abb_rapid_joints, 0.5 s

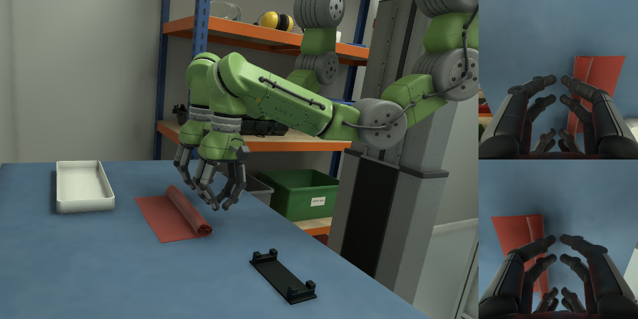R joints -16 -13 48 72 128 137 -36, 458 -90 53, 1 0 -100, -100 0 -1, 6, tips 18 -11 146, 18 11 147, -18 10 146, -18 -11 147. L joints -23 -8 46 70 129 136 -28, 458 38 52, 1 0 -100, 100 0 1, 6, tips 18 11 146, 18 -11 146, -18 -11 146, -18 11 147. Torso joints 819. Base. Camera 757 636 308, -48 -85 -24, -88 47 11
T_ROB_R: MoveAbsJ [-16.0,-12.6,48.2,72.2,128.2,136.9,-35.5], vmax, fine, tool0;
T_ROB_R: g_MoveTo 5.5;
T_ROB_R: Set_thumb [18.3,-10.9,146.2];
T_ROB_R: Set_index [18.4,10.7,147.0];
T_ROB_R: Set_middle [-18.4,10.0,146.4];
T_ROB_R: Set_ring [-18.4,-10.7,146.7];
T_ROB_L: MoveAbsJ [-23.0,-8.2,45.7,69.7,128.7,135.9,-28.1], vmax, fine, tool0;
T_ROB_L: g_MoveTo 5.7;
T_ROB_L: Set_thumb [18.2,10.9,146.5];
T_ROB_L: Set_index [18.4,-10.9,146.2];
T_ROB_L: Set_middle [-18.4,-10.8,146.2];
T_ROB_L: Set_ring [-18.4,10.5,146.8];
Set_torso [819.0];
Set_base [0.0,0.0,0.0];

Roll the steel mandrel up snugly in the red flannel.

T_ROB_R: MoveAbsJ [-16.3,-13.8,48.8,72.8,127.6,137.7,-35.8], vmax, fine, tool0;
T_ROB_R: g_MoveTo 5.2;
T_ROB_R: Set_thumb [18.8,-11.0,146.4];
T_ROB_R: Set_index [18.4,10.3,146.9];
T_ROB_R: Set_middle [-18.4,10.8,146.8];
T_ROB_R: Set_ring [-18.4,-10.9,147.5];
T_ROB_L: MoveAbsJ [-23.4,-9.3,46.2,70.3,128.3,136.6,-28.2], vmax, fine, tool0;
T_ROB_L: g_MoveTo 5.9;
T_ROB_L: Set_thumb [18.2,11.2,146.7];
T_ROB_L: Set_index [18.4,-11.0,146.2];
T_ROB_L: Set_middle [-18.4,-10.9,146.7];
T_ROB_L: Set_ring [-18.4,10.8,146.8];
Set_base [0.2,-0.1,0.0];
